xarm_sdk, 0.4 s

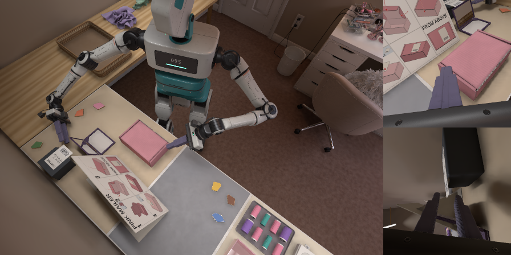R 541 -500 82, 78 62 -11, -22 10 -97, 30. L 465 58 175, 33 -75 -57, -91 -41 0, 0. Base. Camera 852 210 1132, -47 -7 -88, -24 97 6
right.set_servo_cartesian([541.2, -499.9, 81.8, -96.5, 12.3, -52.9])
right.set_gripper_position(199)
left.set_servo_cartesian([465.5, 57.6, 175.3, 179.9, -55.0, -65.8])
left.set_gripper_position(0)
base.move(0.0, 0.0, 0.0)

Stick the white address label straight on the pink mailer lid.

right.set_servo_cartesian([546.4, -494.1, 81.7, -96.5, 12.3, -53.4])
left.set_gripper_position(1)
base.move(-0.1, -0.1, 0.0)
